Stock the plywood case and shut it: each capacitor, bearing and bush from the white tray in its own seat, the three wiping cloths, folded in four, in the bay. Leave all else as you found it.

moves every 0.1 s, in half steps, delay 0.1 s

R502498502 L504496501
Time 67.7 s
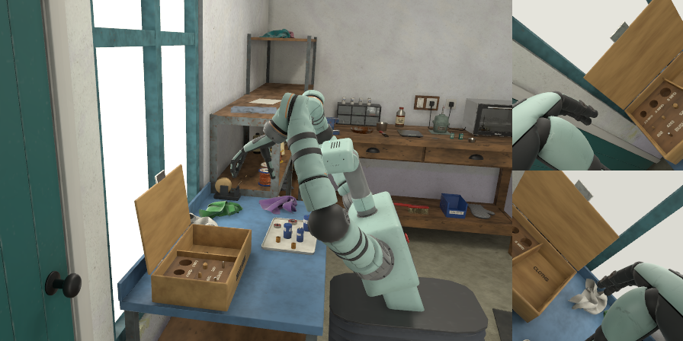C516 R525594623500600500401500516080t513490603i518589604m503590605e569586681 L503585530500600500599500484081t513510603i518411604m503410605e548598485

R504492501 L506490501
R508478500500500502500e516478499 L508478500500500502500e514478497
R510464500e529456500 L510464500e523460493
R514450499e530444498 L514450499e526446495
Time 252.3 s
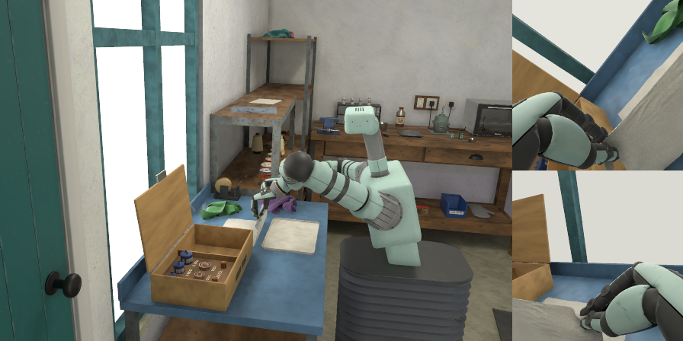C516 R516658695477557421403483516000t512534605i518539604m506539606e610645767 L507658639482598494597517484000t515470606i518460605m503465604e537590568

R474504503499500494500 L472506503495500493500
R468506504498500492500 L464508505492500491500
R464510505500500490500 L462508505495500493500
R466510505500500490500 L464510505496500493500
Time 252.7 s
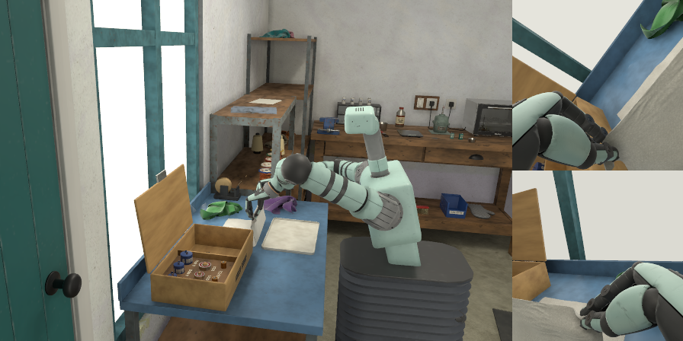C516 R510660696480557420402488516000t512534605i518539604m506539606e604646765 L500660640487599490598511484000t515470606i518460605m503465604e535593571

R468510504498500490500 L466512505496500493500
R469512506498502492500 L466514505496500493500
R468516504500502492500 L466516505498500490500
R466514505500500490500 L466516505500500490500
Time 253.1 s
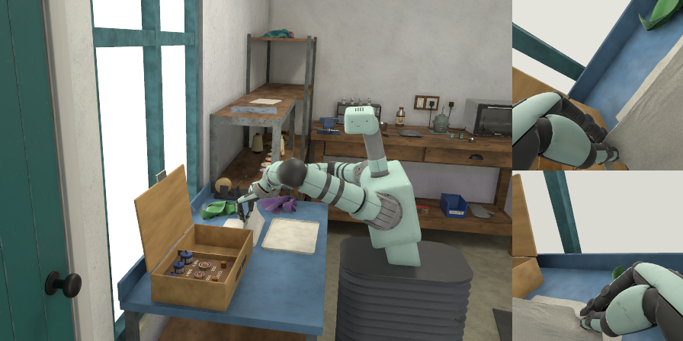C516 R502664697484557419401495516000t512534605i518539604m506539606e597649762 L493664641494599487599504484000t515470606i518460605m503465604e533598573

R466514505498500490500 L466516503500500492500
R468516504498500492500 L466516503498500492500
R470518504500500492500 L466516503498500492500
R470516504501502494500 L468518504498500492500
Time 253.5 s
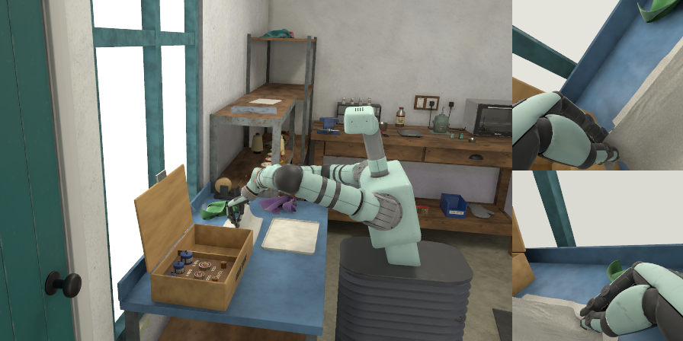C516 R495668698489557419401503515000t512534605i518539604m506539606e590651759 L485668643502599486599496484000t515470606i518460605m503465604e530603577

R470518504499502496500 L468518504501500494500
R472520503 L470522504501500494500
R472522503500500498500 L470522502499500494500
R472522503 L472522502499500494500
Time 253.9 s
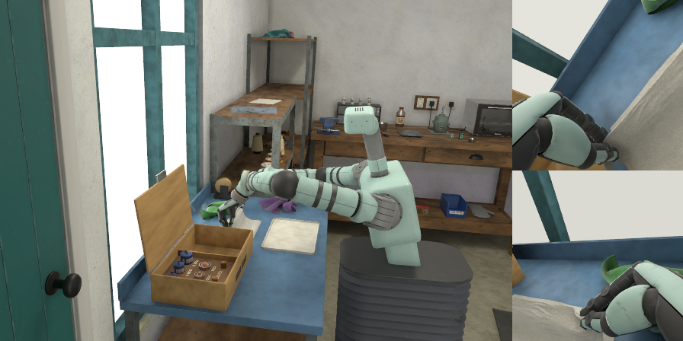C516 R488673699490557418401506516000t512534605i518539604m506539606e585655754 L477673644508599485598490484000t515470606i518460605m503465604e529610581

R476522503 L474524503499500494500
R480524502 L476524503499500494500
R482524503 L480524500499500496500
R486522503 L484522501501500496500
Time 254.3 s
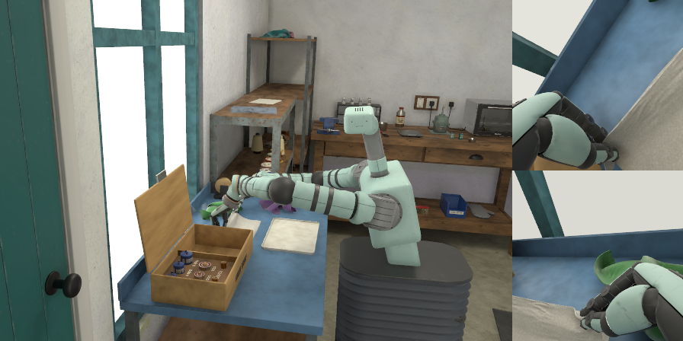C516 R482679700491557418401507515000t512534605i518539604m506539606e581659750 L471679645513598484598485485000t515470606i518460605m503465604e528616586

R492516500 L490516500
R496510499 L494510499
L497502496500502500500
L502498498
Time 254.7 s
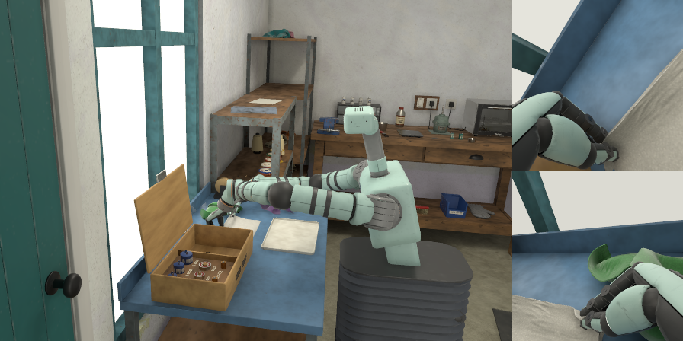C516 R480683701491557418401506516000t512534605i518539604m506539606e580660748 L469683645515598484597483484000t515470606i518460605m503465604e528619588

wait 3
R502496498
hold
hold
R500498500 L500500498
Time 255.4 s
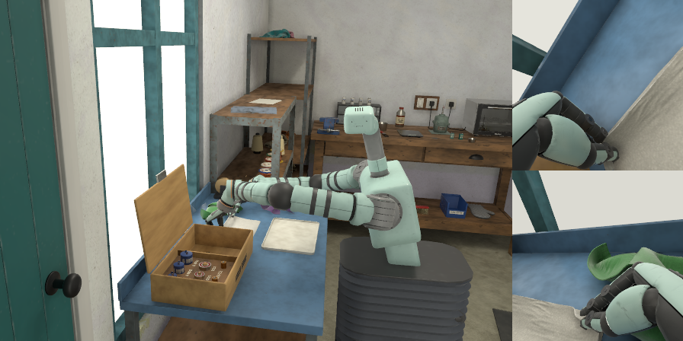C516 R480683701491557418401506516000t512534605i518539604m506539606e580660748 L469683645515598484597483484000t515470606i518460605m503465604e528619588

R498504500 L498506498
R498504500 L498506498
L499502496
L501498496
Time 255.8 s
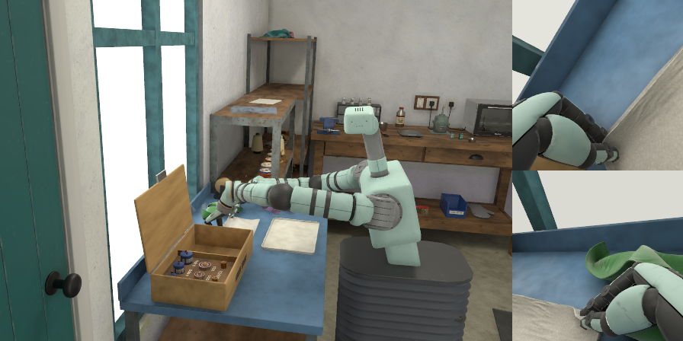C516 R479685701491557418401506516000t512534605i518539604m506539606e579661748 L468685645515598484597483484000t515470606i518460605m503465604e528621589

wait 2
Rt502519492i498491496m498495496 Lt500478491i498511495m501501499
Rt501505497i499502500m498504499 Lt499491496i499498499m500490501
Rt501489500i500517502m498516500 Lt498506499i500485502m499479503
Rt501485500i500520501m499517500 Lt498511499i500481501m500478501
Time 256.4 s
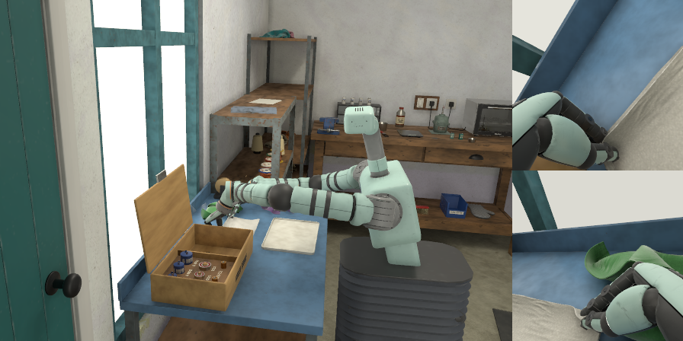C516 R479685701491557418401506516000t511533605i517539604m505541605e579661748 L468685645515598484597483484000t514470605i518458605m504461604e528621589

Rt502484499i500521499m498516499 Lt499514499i500482499m500482500
Rt500491500i500512499 Lt500509500i500491499m501491500
Rt500497500i500504500m499505500 Lt500503500m500497500
hold
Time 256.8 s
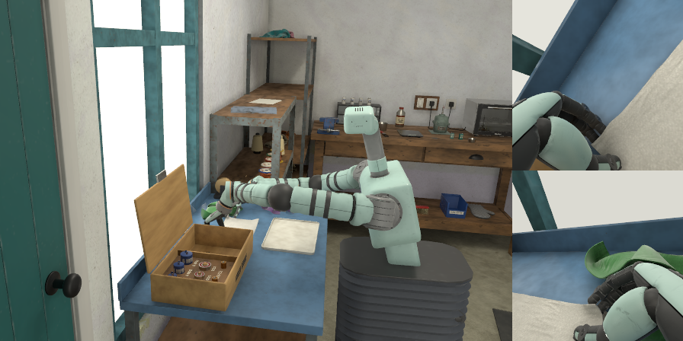C516 R479684701491557418401506516029t513519604i518561605m503559605e579661748 L468685645515598484597483484029t513481604i518440605m504440605e528621589

Li500501500
Ri500499500m501501501
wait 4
R500482502t500499500 L500480498t500501500i500499500m500499500e502494512
R500466508502500500500t500498500i500502500m499502500 L498464498t500502500i500498500m500498500e502486512
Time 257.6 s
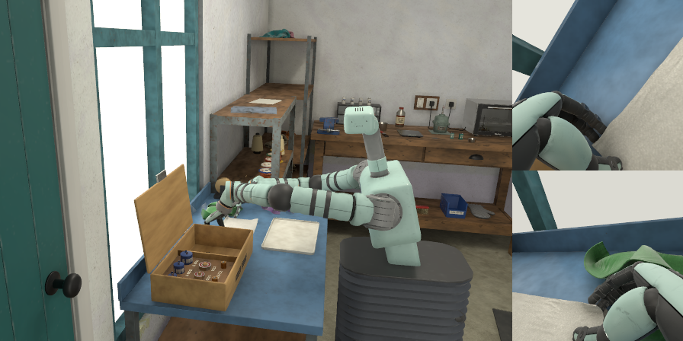C516 R479684701491557418401507516028t513519605i518560605m504560606e579660748 L468684645515598484597482484028t513481605i518441605m503440605e528620589

R503452514506498499500 L500450500500504500500
R507446515510496500500 L504448501502510502500t500502500i500498500m500498500
R513446514517492503500t500498500i500501500 L511454504507520503500
R521452514525488503500i500502500m500501500 L517464503509528502500t500502500i500498500m500498500
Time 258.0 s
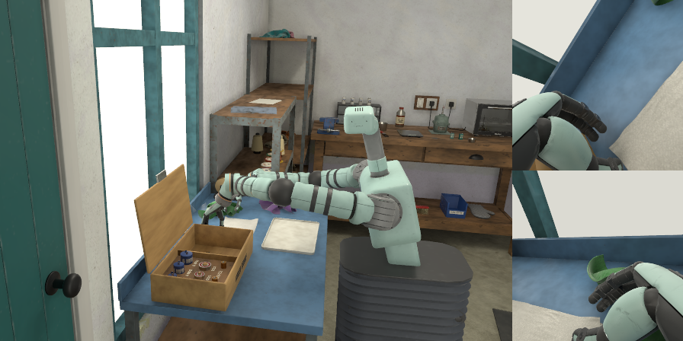C516 R480675705492562422401505514032t513517605i518562605m503562606e579653751 L467674646513598484596484478032t513483605i518438605m503438605e528615586

R523454514529486502500t500498500 L519468502509530502500
R523454512529484502500m500502500 L521470502509530502500t500502500i500498500m500498500
R523454512527484503500t500498500i500501500 L521470502509530502500
R525456511529486502500i500501500 L521470502509530502500t500502500i500498500m500498500
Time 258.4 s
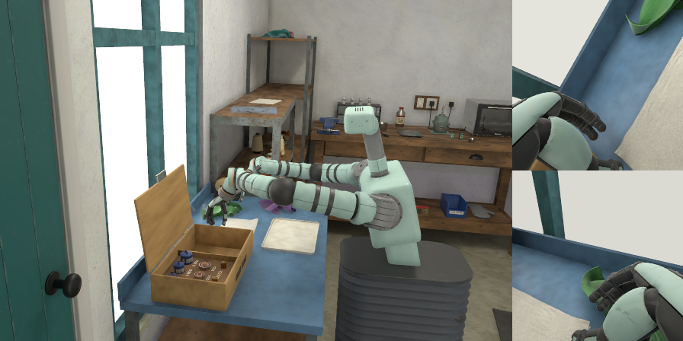C516 R484666709498577436400501504035t513516605i518563606m503563606e580644754 L471668647508599488589488456036t512485605i518436605m503436605e528613578

R525456511529486502500t500498500i500502500m500502500 L521470502511532502500
R525456511529486502500 L519470502511532502500t500503500i500498500m500498500
R525456511529486502500t500498500i500502500m500502500 L519470502509530502500
R523456512527486501500 L519472502509530502500i500498500m500498500
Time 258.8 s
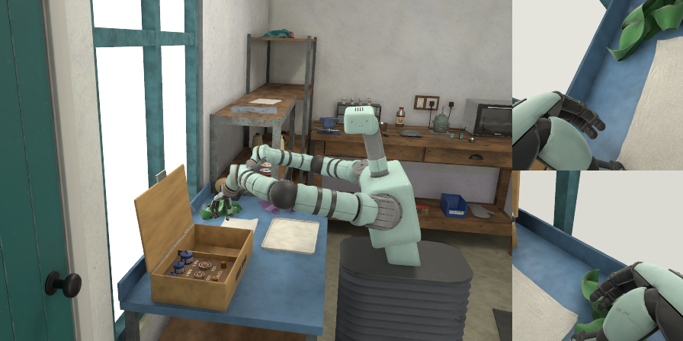C516 R490657712502589454400499493039t512514605i518565605m503565606e581636756 L475662649503600493576493436040t512487605i518434605m503434605e528613571

R522460510525486501500t500498500i500502500m500502500 L519472502509528502500e501504484
R520466506523488502500 L517476503507524503500t500501500
R515474505516492501500t500498500 L513482502506518501500
R511480504510494500500 L508486500504512501500
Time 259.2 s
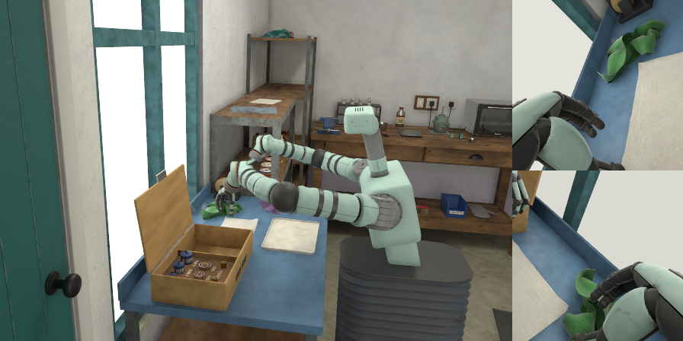C516 R494650715504596471401500484042t512512605i518567605m503567606e581630757 L478657650500600498562499421043t512488605i518433605m503433605e529613567

R506488501506496501500 L506492499
L504496499500502500500
hold
hold
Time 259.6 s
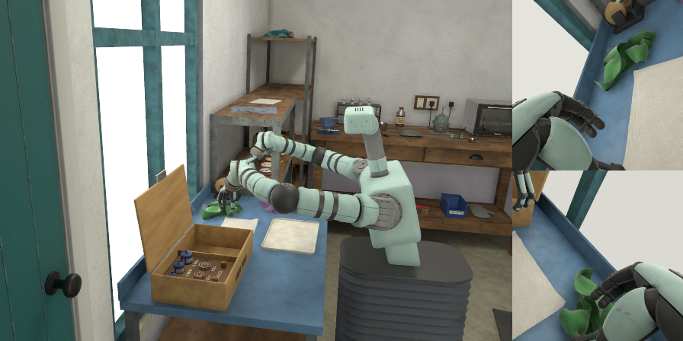C516 R495649716505597475402500482044t512511605i518567605m503567606e581629757 L479656650500600500559500419043t512488605i518433605m503433605e529614567

L505504503500508500500t501501500i500499500
L509512513502516500500m500499500
L512520520502524500500
L515526526500530500500t500502500i500498500m500498500
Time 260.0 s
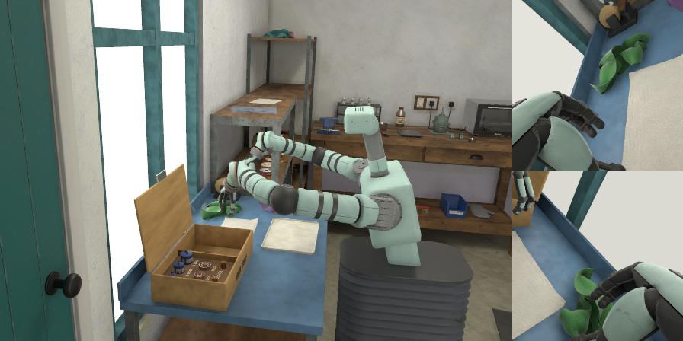C516 R495649716505597475402500482044t512511605i518567605m503567606e581629757 L480658652500600500552500414044t513489605i518432605m503432605e528617569

L516528527500532500500
L516528527500532500500
L516528527500532500500
L516526527500532500500t500501500i500499500m500499500
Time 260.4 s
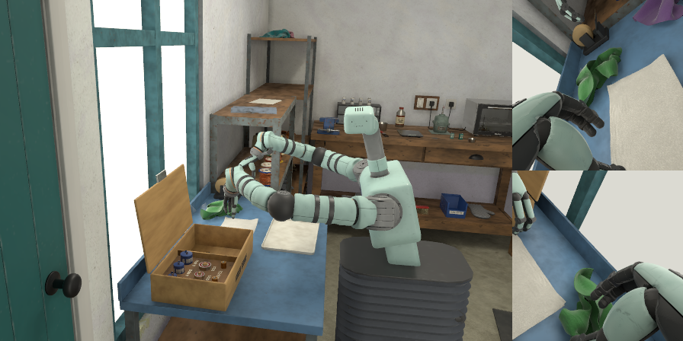C516 R495649716505597475402500482044t512511605i518567605m503567606e581629757 L482665659500600500529500404047t513491605i518431605m503431605e527624575

L515528526502532500500
L515530526502532500500t500501500
L515536524500530500500t500501500
L513540522500528502500
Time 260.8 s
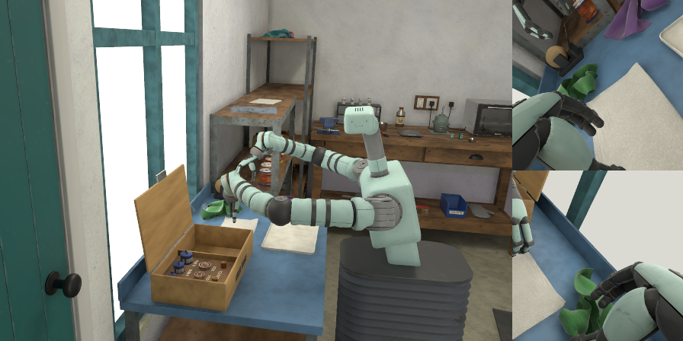C516 R495649716505597475402500482044t512511605i518567605m503567606e581629757 L485672665501600500505500400049t513491605i518430605m503430605e527632584

L511542516500524502500
L509540513500520500500
L507530507500516500500
L505520503500510500500
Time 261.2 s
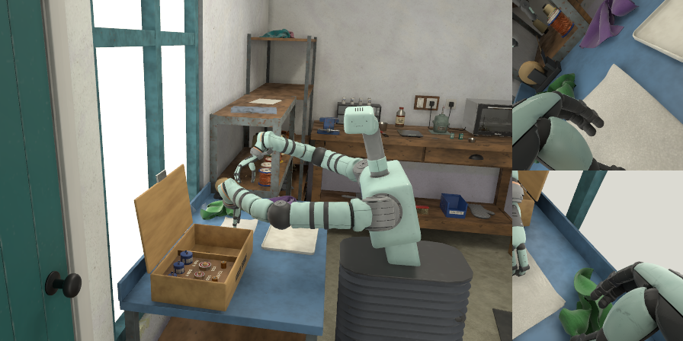C516 R495649716505597475402500482044t512511605i518567605m503567606e581629757 L487682669501600500487500401049t513492605i518430605m503430605e528638591

L504508501
L504500499500502502500
L504496497
hold
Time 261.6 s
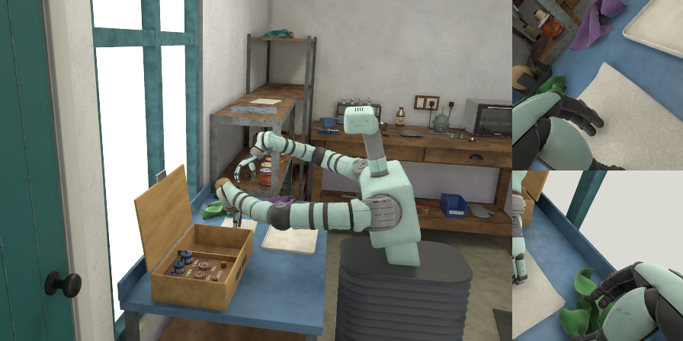C516 R495649716505597475402500482044t512511605i518567605m503567606e581629757 L487684670500600500484500401049t513492605i518430605m503430605e529639592

hold
L504498497
L504502497
L504504497
L504504497
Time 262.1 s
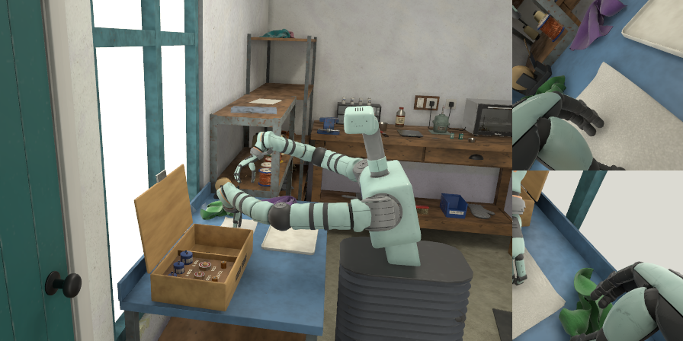C516 R495649716505597475402500482044t512511605i518567605m503567606e581629757 L487685670500600500484500401049t513492605i518430605m503430605e529639592

L501502496
L501502496
L504504497
L504506497m500499500
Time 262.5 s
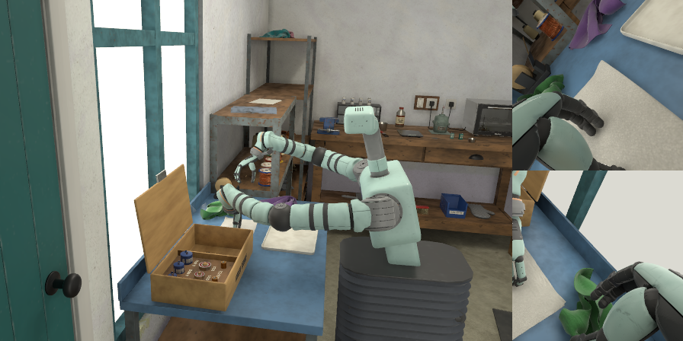C516 R495649716505597475402500482044t512511605i518567605m503567606e581629757 L487686670500600500484500401050t513492605i518430605m503430605e529640592

hold
R500498498
Lm501499501
Li499499501
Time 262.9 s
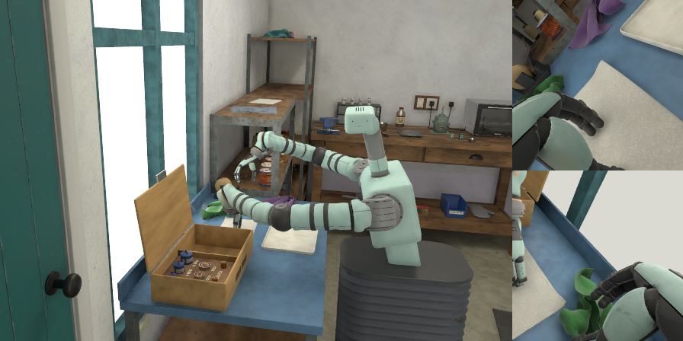C516 R495649716505597475402500482044t512511605i518567605m503567606e581629757 L487686670500600500484500401050t512492605i518430605m503430605e529640593

Lt501498500i500501501m501501501
Lt501493500i500504500m500502500
L501504496t501486499i500509499m500504500
Lt501481497i500512498m500506499
Lt501482497i499513498m500507499
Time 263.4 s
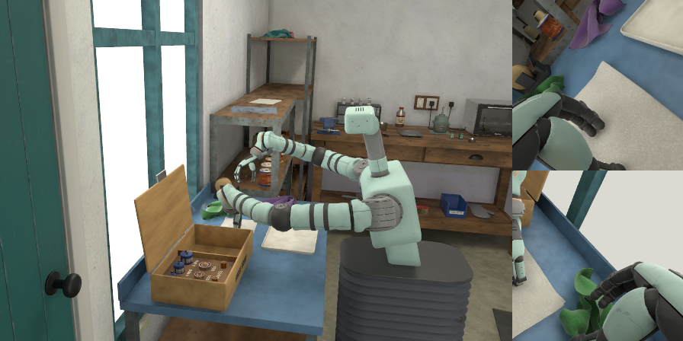C516 R495649716505597475402500482044t512511605i518567605m503567606e581630757 L487686670500600500484500401035t513483604i518437605m504433605e529640593

Lt501489498m500507499
Lt500497500i500504500
L503502495t500503501i500499501m500501501
Lt499509502i500494501m500497501
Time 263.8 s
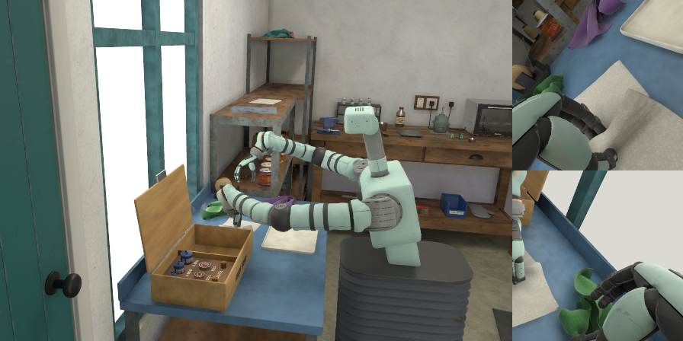C516 R495649716505597475402500482044t512511605i518567605m503567606e581629757 L487686670500600500484500401019t514473603i517444604m504440604e529640593

Lt499512502i500492501m500496501
Lt499512501i501491501m500496501
Lt500512501i501492501m500496501
Lt500510501i501494501
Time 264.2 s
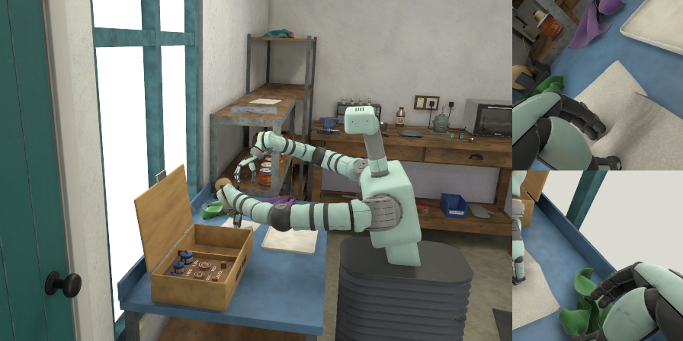C516 R495649716505597475402500482044t512511605i518567605m503567606e581629757 L487686670500600500484500401034t513483604i518437605m504436605e529640593

Lt500508501i500494501m500497501
Lt500501501i500499501m500500501
Lt500493500i500503500m500501500
Lt501484498i500509499m500504500
Lt502477494i499513497m500506498
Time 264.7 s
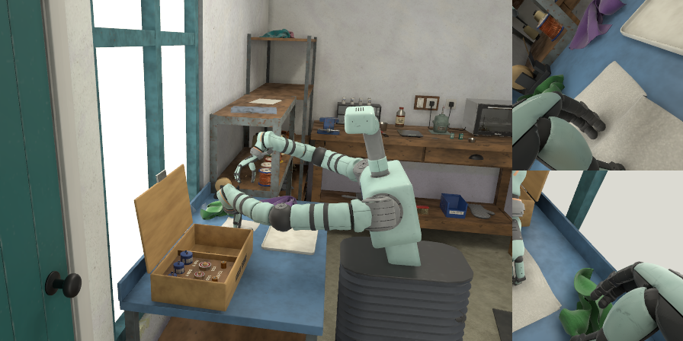C516 R495649716505597475402500482044t512511605i518567605m503567606e581629757 L487686670500600500484500401038t512486605i518436606m504436605e529640593

Lt502476493i499514496m500508498
L501502496t501486496i500509498
Lt500497500i500504500m500504500
L503500495t500503502i500501501m500501501
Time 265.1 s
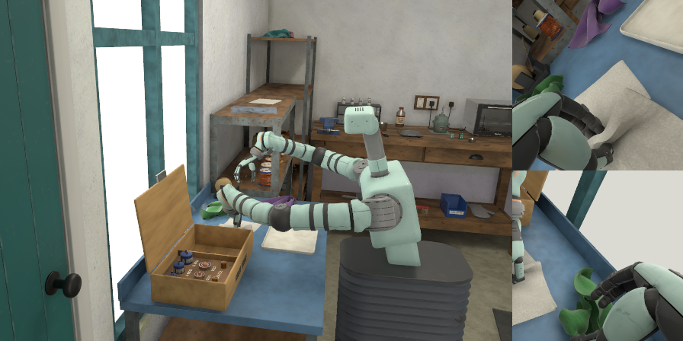C516 R494649716505597475402500482044t512511605i518567605m503567606e581629757 L487686670500600500484500401007t514465600i517448603m504443603e529640593

L503502495t499505502i500499501m500501501
Lt499505502
Lt499504502i500498501
Lt500505502i500497501m500500501
Lt500507502
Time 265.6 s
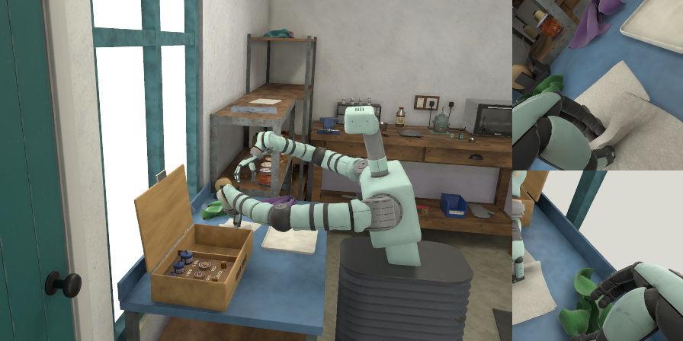C516 R495649716505597475402500482044t512511605i518567605m503567606e581629757 L487686670500600500484500401013t513471603i517447604m503444604e529640592

Lt500502501m500499501
Lt500496499i500501500m500501500
Lt501488496i500506498m500503499
Lt502481492i500512496m500506498
Lt502484494
hold
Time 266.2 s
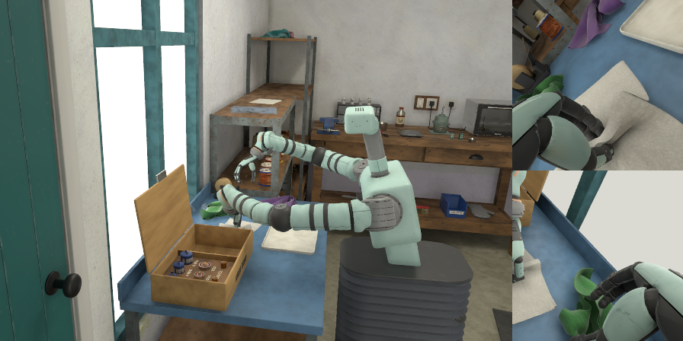C516 R494649716505597475402500482044t512511605i518567605m503567606e581629757 L487686670500600500484500401003t514464601i517452603m503446603e529640592

L504502497m500505499
Lt501486494i499509497m500506499
hold
Lm501506499
Lt502485493i500510496m501507498
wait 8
L503496495
L503488495
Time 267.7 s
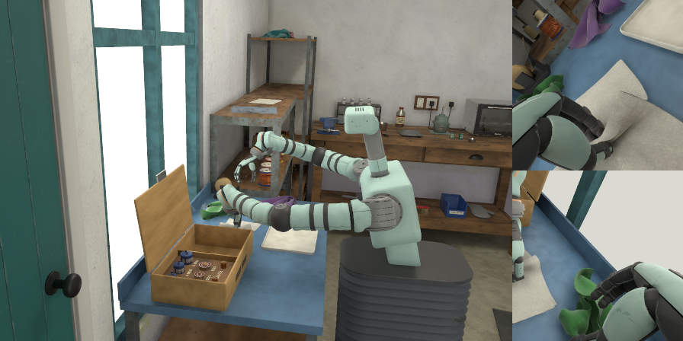C516 R495649716505597475402500482044t512511605i518567605m503567606e581629757 L487686670500600500484500401002t514464602i517452603m503447604e529640592

L504476497
L504468497t501485493i499511496
L504466497
L504466497m500505499
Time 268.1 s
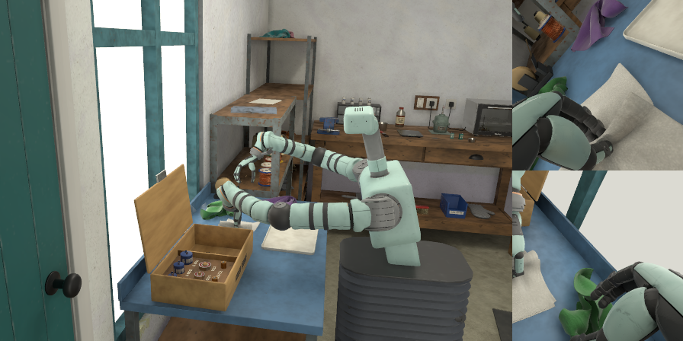C516 R494649716505597475402500482044t512511605i518567605m503567606e581629757 L487682670500600500484500401000t514463602i517452604m504449603e528637592

L504466497
L502468498t502484493
L502466498
L504466497i500512495
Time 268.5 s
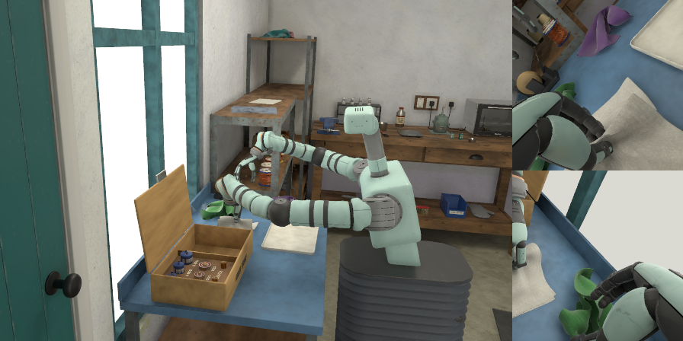C516 R494649716505597475402500482044t512511605i518567605m503567606e581629757 L487675670500600500484500401000t514464602i517452604m503450604e528634592

L504466497t502483492m501505498
L504466497m501506498
L504468497i500513495
L504468497
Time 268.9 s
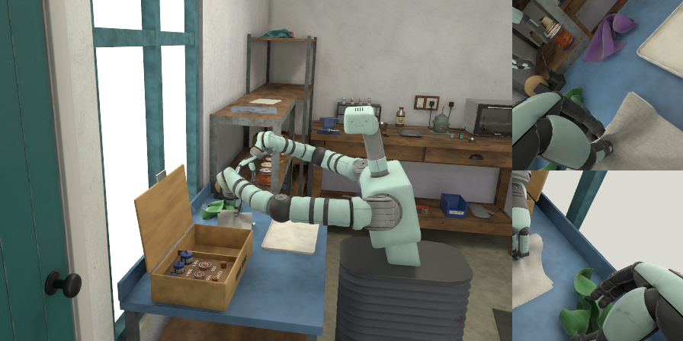C516 R494649716505597475402500482044t512511605i518567605m503567606e581629757 L487668670500600500484500401000t514463602i517452604m504450604e528630592

L504468497
L504466497
L503466495
L501466496
